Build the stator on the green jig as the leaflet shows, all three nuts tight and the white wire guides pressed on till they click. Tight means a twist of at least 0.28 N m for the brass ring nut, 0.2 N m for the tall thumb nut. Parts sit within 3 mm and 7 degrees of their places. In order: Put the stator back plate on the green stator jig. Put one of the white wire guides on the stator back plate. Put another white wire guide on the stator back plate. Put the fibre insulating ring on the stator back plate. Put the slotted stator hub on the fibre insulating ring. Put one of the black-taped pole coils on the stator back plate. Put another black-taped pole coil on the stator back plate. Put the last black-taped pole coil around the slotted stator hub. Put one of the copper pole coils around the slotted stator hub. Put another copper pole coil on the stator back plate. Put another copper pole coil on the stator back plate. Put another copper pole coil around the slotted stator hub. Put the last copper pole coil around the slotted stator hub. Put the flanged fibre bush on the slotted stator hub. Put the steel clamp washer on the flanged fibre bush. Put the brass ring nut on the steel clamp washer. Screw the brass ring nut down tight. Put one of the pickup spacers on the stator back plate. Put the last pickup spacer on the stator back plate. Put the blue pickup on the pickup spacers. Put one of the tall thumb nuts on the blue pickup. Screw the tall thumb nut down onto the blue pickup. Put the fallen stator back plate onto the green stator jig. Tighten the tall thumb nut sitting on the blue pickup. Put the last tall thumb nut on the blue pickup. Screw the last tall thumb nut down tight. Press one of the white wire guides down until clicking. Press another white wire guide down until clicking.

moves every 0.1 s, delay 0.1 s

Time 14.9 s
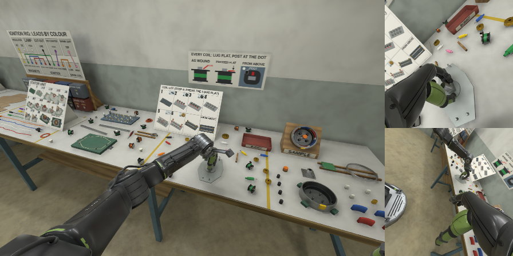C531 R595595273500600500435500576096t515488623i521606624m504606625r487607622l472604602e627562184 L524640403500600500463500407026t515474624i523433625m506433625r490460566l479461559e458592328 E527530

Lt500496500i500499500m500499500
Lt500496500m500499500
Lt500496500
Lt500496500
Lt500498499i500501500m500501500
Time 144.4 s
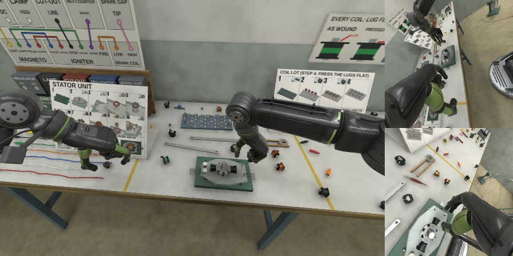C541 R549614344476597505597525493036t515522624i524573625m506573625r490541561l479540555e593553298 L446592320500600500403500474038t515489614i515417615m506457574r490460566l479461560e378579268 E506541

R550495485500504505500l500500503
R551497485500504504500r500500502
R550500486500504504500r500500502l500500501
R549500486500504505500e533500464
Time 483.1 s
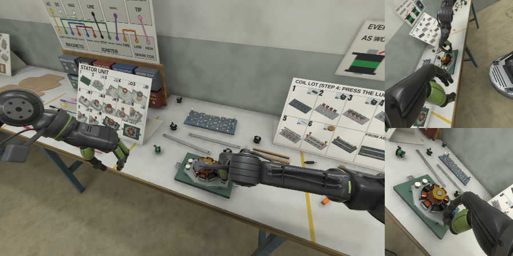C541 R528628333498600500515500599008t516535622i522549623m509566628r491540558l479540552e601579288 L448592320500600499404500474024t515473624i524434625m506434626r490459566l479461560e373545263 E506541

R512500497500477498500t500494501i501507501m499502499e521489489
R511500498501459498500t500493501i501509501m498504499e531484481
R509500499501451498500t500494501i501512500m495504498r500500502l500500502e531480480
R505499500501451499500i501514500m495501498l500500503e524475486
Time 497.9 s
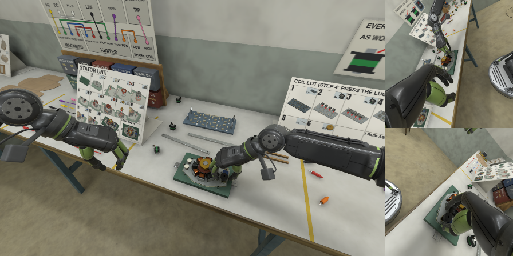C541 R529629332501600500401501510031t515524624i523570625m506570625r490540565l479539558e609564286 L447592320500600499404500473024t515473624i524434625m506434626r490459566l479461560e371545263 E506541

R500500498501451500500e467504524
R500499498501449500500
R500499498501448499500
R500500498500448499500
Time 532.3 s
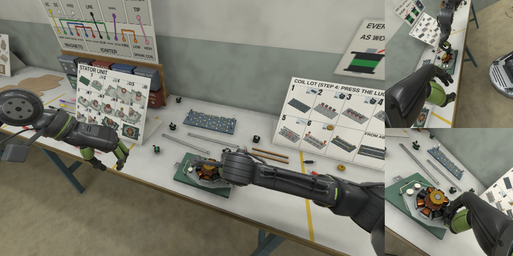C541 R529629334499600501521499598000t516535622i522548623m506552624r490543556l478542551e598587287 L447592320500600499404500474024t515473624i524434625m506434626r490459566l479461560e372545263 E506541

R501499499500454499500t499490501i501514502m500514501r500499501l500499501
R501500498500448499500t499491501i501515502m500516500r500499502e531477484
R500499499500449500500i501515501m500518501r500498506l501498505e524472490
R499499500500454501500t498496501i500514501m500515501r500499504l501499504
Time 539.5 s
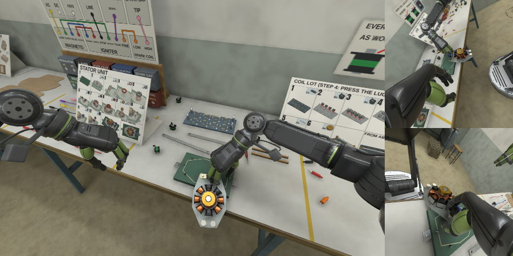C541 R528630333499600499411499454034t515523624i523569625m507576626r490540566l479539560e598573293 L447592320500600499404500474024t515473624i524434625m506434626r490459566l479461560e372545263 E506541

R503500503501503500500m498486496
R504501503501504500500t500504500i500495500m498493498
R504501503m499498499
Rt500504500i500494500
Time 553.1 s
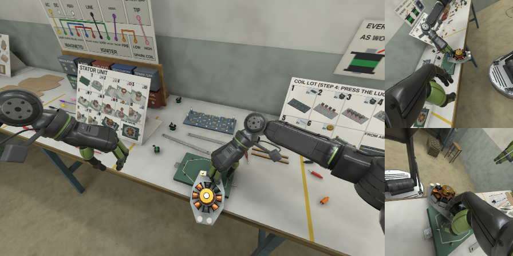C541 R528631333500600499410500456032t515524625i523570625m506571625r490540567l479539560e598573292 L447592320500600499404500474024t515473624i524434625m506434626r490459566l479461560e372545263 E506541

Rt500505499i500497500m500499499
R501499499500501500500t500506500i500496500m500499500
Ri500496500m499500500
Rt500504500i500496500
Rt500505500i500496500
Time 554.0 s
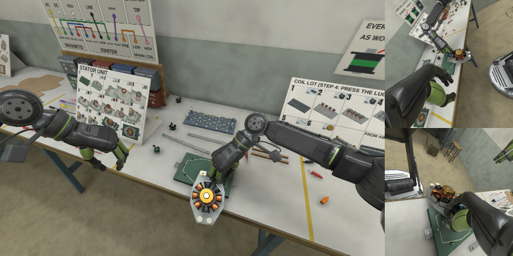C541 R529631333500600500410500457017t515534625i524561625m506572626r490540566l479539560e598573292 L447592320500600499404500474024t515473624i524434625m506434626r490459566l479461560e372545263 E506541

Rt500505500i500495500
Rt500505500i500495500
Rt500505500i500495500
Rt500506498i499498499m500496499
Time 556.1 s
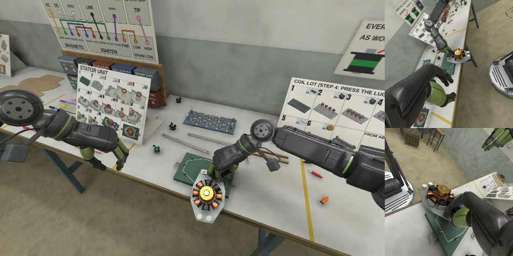C541 R528631333500600499402500483000t513558617i522549623m507565624r490542557l478542551e604574288 L447592320500600499404500474024t515473624i524434625m506434626r490459566l479461560e372545263 E506541

R502499502501487500500t502470507i502517502m499503501r500500505l501498507
R502499501501474500500i501513501m499504501r500499505l500499504e481498515
R501499500500478500500t502477504i500514502m499503501r500499504
R500499499500491500500m499502501r499500504l500500502
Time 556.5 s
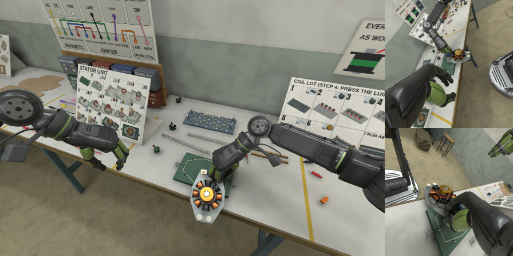C541 R528630334500600500407500463016t515534623i524562625m507569625r490541562l479540557e600573291 L447592320500600499404500474024t515473624i524434625m506434626r490459566l479461560e371545263 E506541

R501498499500498500500r499500505
Rr500500505
Rm499498499r500500504l500500501
R500499499l500499501
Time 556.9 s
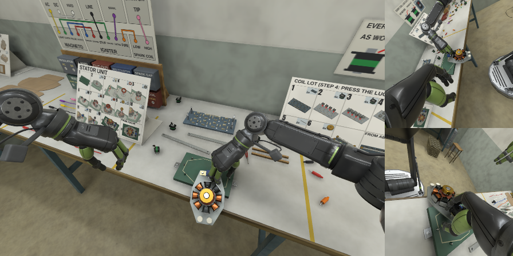C541 R529630333500600500410500455032t515524624i523570626m506572626r490540567l479540559e598573292 L447591320500600499404500474024t515473624i524434625m506434626r490459566l479461560e372545263 E506541

R500499499500501500500m500497499
R501499499500502500500m500497499
Rm500496499r500500499
hold
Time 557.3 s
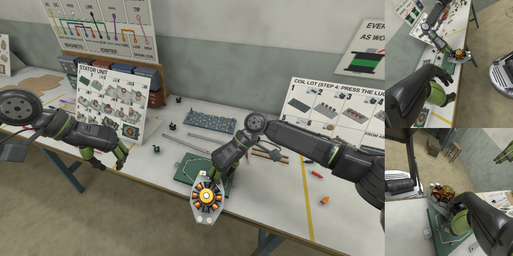C541 R528630333500600499410500457032t515524624i523570626m506572626r490540569l478539560e598573292 L447591320500600499404500474024t515473624i524434625m506434626r490459566l479461560e372545263 E506541

Rt500503500i500496500m500498499r500500498
Rt500504500i500494500m500499500r500500498
Rt500504500i500494500r500500498
Rt500504500i500494500m500499500
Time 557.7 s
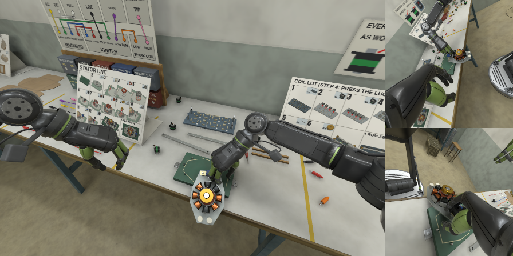C541 R529630333500600499410500457026t515527624i523565626m506572626r490540567l478539560e598573292 L447591320500600499404500474024t515473624i524434625m506434626r490459566l479461560e372545263 E506541

Rt500504500i500494499
Rt500504500i500494499
Rt500503500i500495500
Rt499503500i500496500
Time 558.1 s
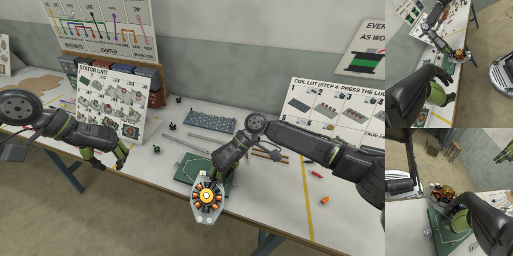C541 R529630333500600500410500457018t516532624i524558625m507572626r490540566l478539560e598573292 L447591320500600499404500474024t515473624i524434625m506434626r490459566l479461560e372545263 E506541

Rt499503500i500496500
Rt500504500i500495500
Rt500504500i500496500
Rt500504500
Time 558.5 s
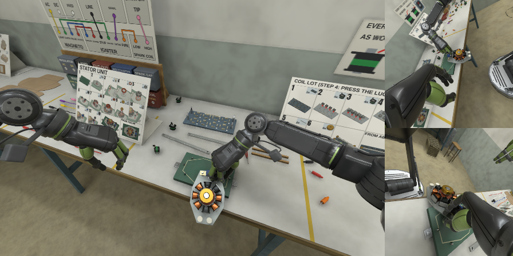C541 R529630333500600500410500457011t515536624i524552626m507572626r490540566l478539560e598573292 L447591320500600499404500474024t515473624i524434625m506434626r490459566l479461560e372545263 E506541

Rt500504500
Rt500504500
Rt500504500
Rt500502499i500499500m500497499
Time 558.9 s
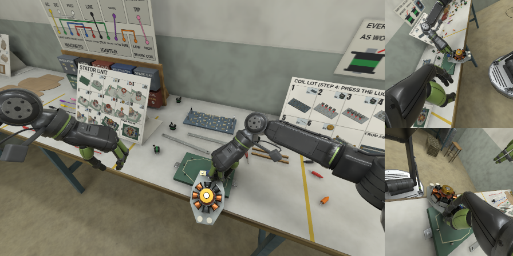C541 R529630333500600500410500457006t515541625i524551625m507572626r490540566l478539560e598573292 L447591320500600499404500474024t515473624i524434625m506434626r490459566l479461560e372545263 E506541

Rt501510496i498494498m500493498r500500498l501501499
Rt503520490i497489495m499487495r500500497l501500497
Rt504527485i496485492m499483493r500500497l501500497
Rt505524487m499485495r500500497l501500497
Rt506517491i497487494r500500497l501501498
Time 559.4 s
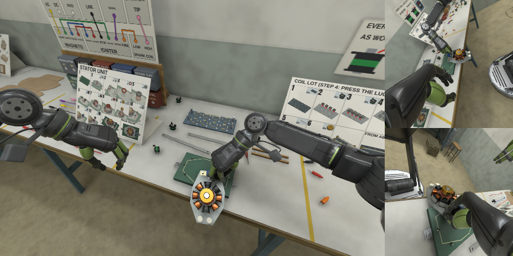C541 R528630333500600499410500457000t512551619i522548624m507567624r490540563l479539557e598573292 L447591320500600499404500474024t515473624i524434625m506434626r490459566l479461560e372545263 E506541

Rr500500497l500500498
R502499501501501500500m499488495l500500498
R502499501501507500500t505513493r500500497l500500498
R503498501501514501500l500501498
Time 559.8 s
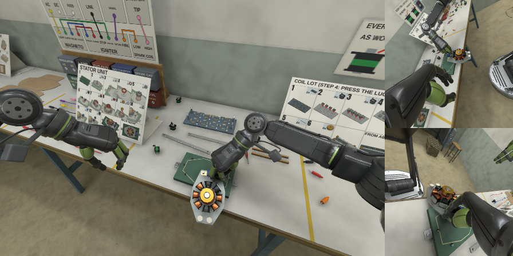C541 R528630333500600499410500457000t514557617i524543622m507565624r490540561l479539554e598573292 L447591320500600499404500474024t515473624i524434625m506434626r490459566l479461560e372545263 E506541

R503498502501518501500r500501497l500501498
R502498502500519501500
R502498502500514501500i496492497l500501499
Rr499501499l500501499
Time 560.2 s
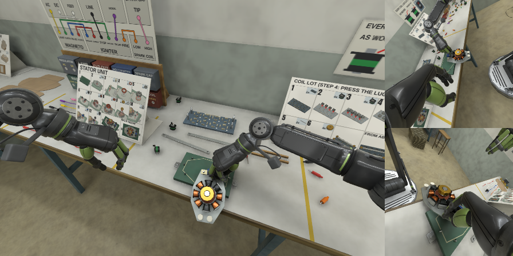C541 R528630333500600499402500479000t514558617i524543622m507565624r491541558l479541552e603573289 L447591320500600499404500474024t515473624i524434625m506434626r490459566l479461560e372545263 E506541

Ri497490494m498488495
Rt507512493i499485493r499501499
Rr499501499
R502501503501501500500t506511494i498489495
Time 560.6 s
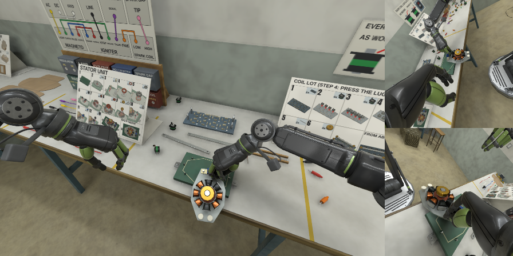C541 R528630333499600499401499483000t512558617i521544623m507564624r490542557l478542551e604573289 L447591320500600500404500474024t515473624i524434625m506434626r490459566l479461560e372545264 E506541

R502500503501500500500t505500500i499499499m499493497r500500502l500499501
R503500503501496500500t503480506i502513502m499500500r500499504l501499503
R502500502501483500500t502469507i502524502m500505501r500499506l501498507
R501500501501473500500t502471507i502521502m500504501r500499505e480497515
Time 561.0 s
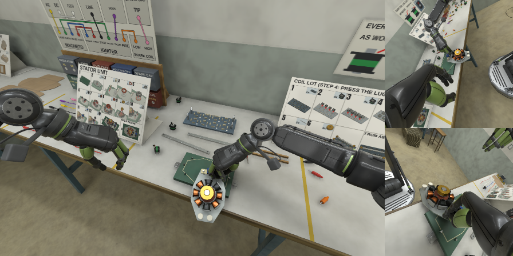C541 R528630334500600500402500480000t512554618i522546624m507566624r490542558l478541552e603573289 L447591320500600499404500474024t515473624i524434625m506434626r490459566l479461560e372545263 E506541

R500501499500481500500t502481503i500515500m499503500r499499504
Ri499506500r499500503l500500502
Rm499500500r500500504l500500502
Ri500501500r500500504
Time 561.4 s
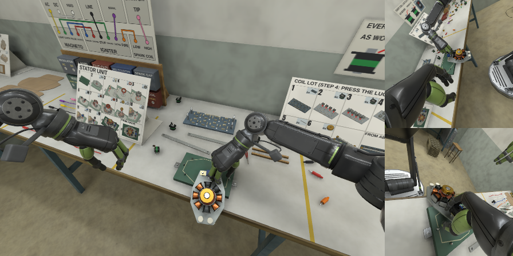C541 R529630333500600500410499456030t515525624i524569625m506572625r490541564l479539558e598573292 L447592320500600499404500474024t515473624i524434625m506434626r490459566l479461560e372545263 E506541

Rm500498500
Rm500497500r500500502
Rm500496499
R501498500500501500500t500501500i500499500m500497499
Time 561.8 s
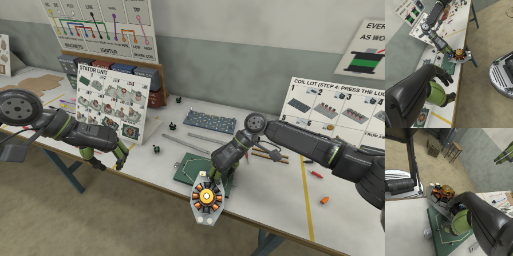C541 R528631333500600500410500456032t515524624i524569625m506572626r490540568l479539560e598573292 L447592320500600499404500474024t515473624i524434625m506434626r490459566l479461560e372545263 E506541

R501498500500502500500t500505500i500495500m500499499r500500499
Rr500500498
Rt500504500i500495500
R501499499t500504500i500495500
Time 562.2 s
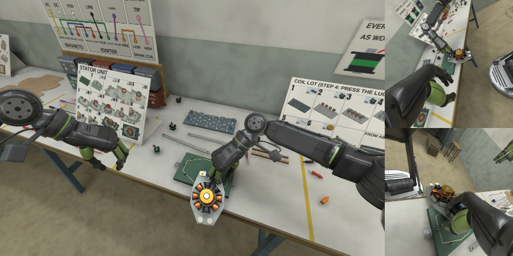C541 R528630333500600500410500457026t515528624i524565625m507573625r490540567l479539560e598573292 L447592320500600499404500474024t515473624i524434625m506434626r490459566l479461560e372545263 E506541

Rt500504500i500495500m499499500
Rt500504500i500494500
Rt500504500i500494500
Rt500504500i500494500
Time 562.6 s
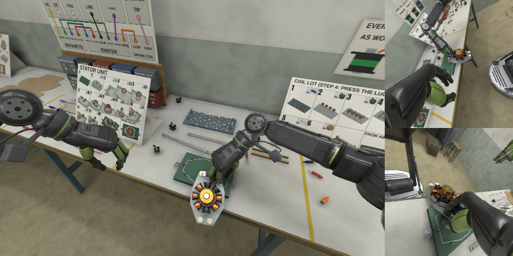C541 R528630333500600500410500457018t515533624i524558626m506573626r490540566l479539560e598573292 L447592320500600499404500474024t515473624i524434625m506434626r490459566l479461560e372545263 E506541

Rt500504500i500494500
Rt500504500i500495500
Rt500504500
Rt500504500
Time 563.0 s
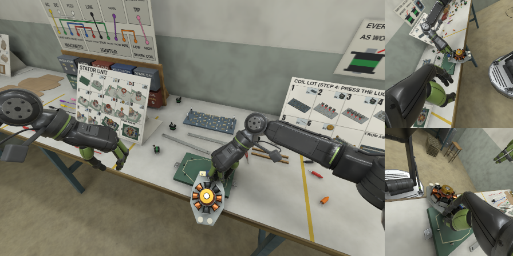C541 R528631333500600500410500457010t515538624i524552626m506573626r490540566l479539560e598573292 L447592320500600499404500474024t515473624i524434625m506434626r490459566l479461560e372545263 E506541

Rt500504500
Rt500502499i500498499
Rt500507497i498494498m500494499r500500499l500500499
Rt502518492i497489495m500489496r500500497l500500497
Rt504527486i495484493m499484494
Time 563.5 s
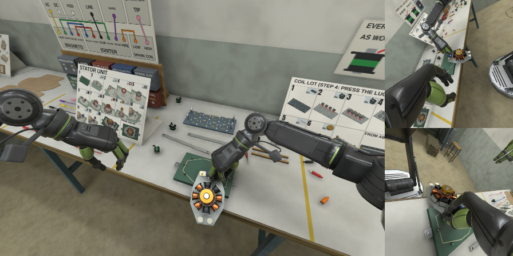C541 R528630333500600500410500457005t515541624i524550626m506572626r490540566l479539559e598573292 L447592320500600499404500474024t515473624i524434625m506434626r490459566l479461560e372545263 E506541

Rt505526486r500500497l501501497
Rt505518490i495487494r500500497
Ri496488494m499488496r500500497l501501498
R503498501501505500500r500500497l500500498
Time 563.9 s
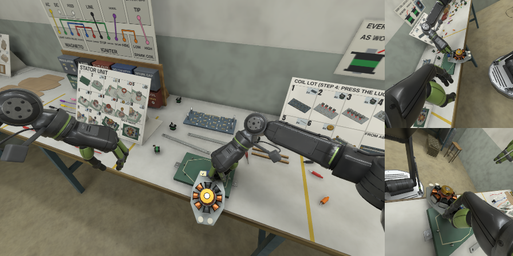C541 R528631333500600499410500457000t513555618i523545624m506567624r490540562l479540556e598573292 L447592320500600499404500474024t515473624i524434625m506434626r490459566l479461560e372545263 E506541

R503498501501513500500t506515492i496488494m499488495l500500498
R503498502501518501500i496488494r500500497l500500498
R503498502501519501500l500501498
R502498503500515501500r499501498
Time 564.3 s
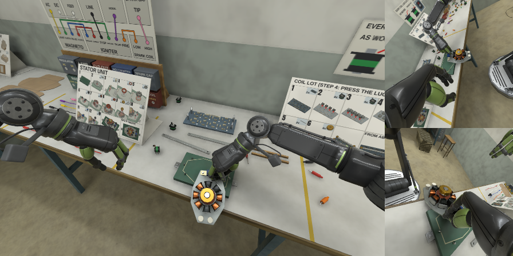C541 R528631333500600500404500471000t512555618i522544624m507566624r491540559l479540553e602573290 L447592320500600499404500474024t515473624i524434625m506434626r490459566l479461560e372545263 E506541

Rr499501498l500501499
R502499502501503500500l500501499
Rr500501498
Ri497494497r500501499
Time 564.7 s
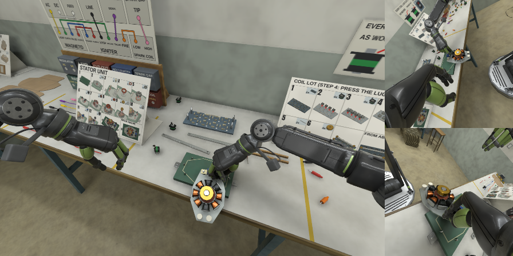C541 R528630333500600499401500483000t512555618i523543623m507565624r490541557l478542551e604573288 L447592320500600499404500474024t515473624i524434625m506434626r490459566l479461560e372545263 E506541

R503499503t506510495i498496497m499491497r500501500
R503499503501499500500t504493502i501507500m499497499r500499502l501498503
R502499503501489500500t503476506i502521502m499503501r500498505l500499505
R502499502501476500500t502469506m499504501r500498508l501498507
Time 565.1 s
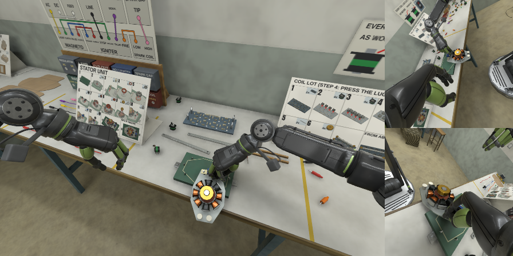C541 R528630333500600500402500482000t513555618i522545623m507565624r490542557l479541552e604573289 L447592320500600499404500473024t515473624i524434625m506434626r490459566l479461560e372545263 E506541

R501499500500477500500i501515502m499504501r499499508l500499505
R500499499500489500500i500509500l500499503
R500499499500497500500r499501503
Rr500501502
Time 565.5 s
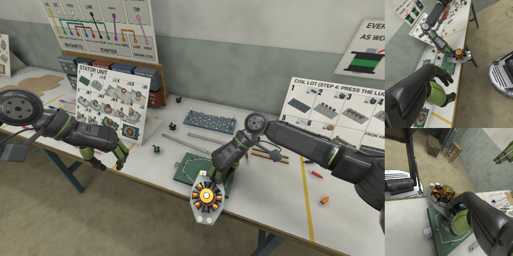C541 R528630333500600500410500456028t515525624i524566625m507572626r490540566l479539559e598574292 L447592320500600499404500474024t515473624i524434625m506434626r490459566l479461560e372545263 E506541

Rm499498499
R501499499500501500500
R501499499500502500500r500500499
Rt500504500i500496500m500499499
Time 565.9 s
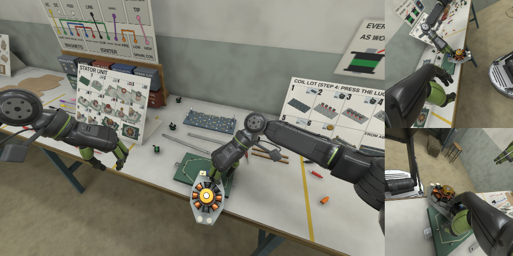C541 R528630334500600500410500456032t515524624i524570625m506572626r490540568l478539559e598574292 L447592320500600499404500474024t515473624i524434625m506434626r490459566l479461560e372545263 E506541

hold
Ri500496500m500499500r500500499
Rt500503500i500496500m500499500
Ri500496500m500499500
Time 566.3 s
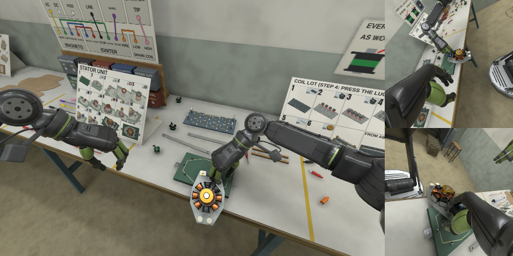C541 R529630333500600500410500457026t515528624i524566625m506572625r490540567l479539559e598574292 L447592320500600499404500474024t515473624i524434625m506434626r490459566l479461560e372545263 E506541

Rt500503500i500496500m500500499
Rt500503500i500496500
Ri500496500
Rt500503500i500495500
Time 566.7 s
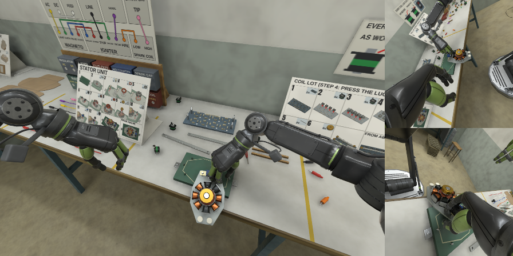C541 R529630333500600500410500457021t515531624i524561625m507573625r490541567l479539559e598574292 L447592320500600499404500474024t515473624i524434625m506434626r490459566l479461560e372545263 E506541

Ri500495500m500501500
Rt500503500i500495500
Rt500503500i500495500
Ri500495500
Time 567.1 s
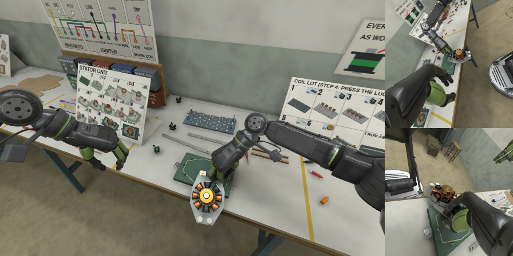C541 R529630333500600500410500457015t515534624i524555625m507574625r490541567l479539559e598574292 L447592320500600499404500474024t515473624i524434625m506434626r490459566l479461560e372545263 E506541

Rt500503500
hold
Rt500503500
Rt500503500
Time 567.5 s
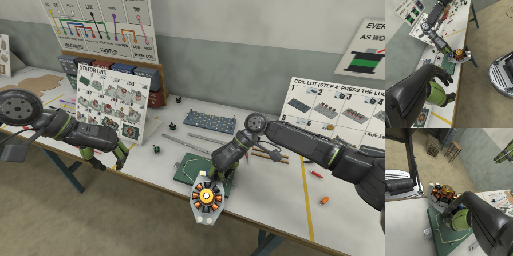C541 R529630333500600500410500457009t515538624i524550625m507574625r490540567l479539559e598574292 L447592320500600499404500474024t515473624i524434625m506434626r490459566l479461560e372545263 E506541

Rt500503500
Rt500503500
Rt500503500
Rt500503499i499497499m500498500r500500499
Rt501513495i497492497m499493499r500500497l500500498
Rt503523488i496487494m499488496l501500497
Rt504527485i495484492m499486495r500500497
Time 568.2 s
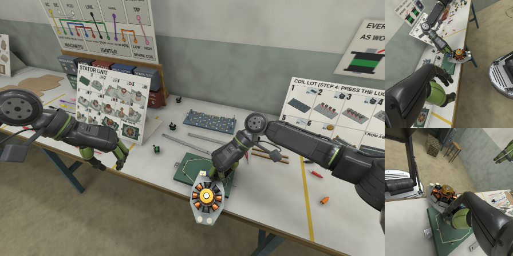C541 R529630333500600500410500457003t515543624i524550625m507573625r490541565l478539559e598574292 L447592320500600499404500474024t515473624i524434625m506434626r490459566l479461560e372545263 E506541

Rt505523488r500500497l501501498
Rt505514493i496489495m499489496r500500497l501500498
Rt505511494i496491496r500500497l500500498
Rt505512493i496490495m499489496l500500498
